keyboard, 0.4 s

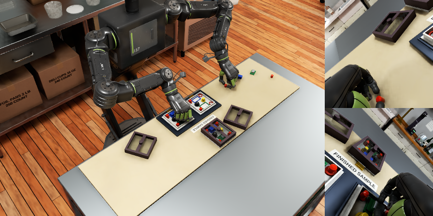R 91 1085 979, 2 99 -16, 67 -14 -73, 4, tips 18 33 107, 18 58 108, 7 45 65, -10 41 58, -21 42 52. L 327 1105 1232, 0 100 0, -66 0 75, 7, tips 17 -32 106, 18 -63 108, 6 -44 74, -10 -41 66, -22 -39 59. Base. Camera 1122, 0 72 70, 100 0 0

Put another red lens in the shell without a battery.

R> a2 f2 w1 i3 l3 x4 L> x6 thumb 0 -2 0 index 0 8 0
